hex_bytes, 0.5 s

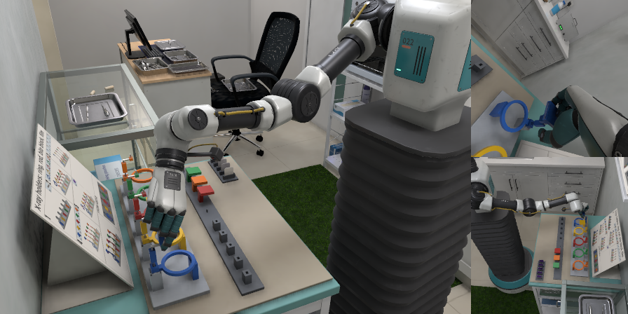R -154 531 640, -34 93 -15, 30 -5 -95, 28, tips 15 17 124, 15 77 125, 6 44 74, -10 40 66, -21 39 59. Base. Camera 686, 0 48 88, 100 1 0

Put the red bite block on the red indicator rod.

8467415577EE7BF7E5B39800800800800800800800800800800800800800800800800800800
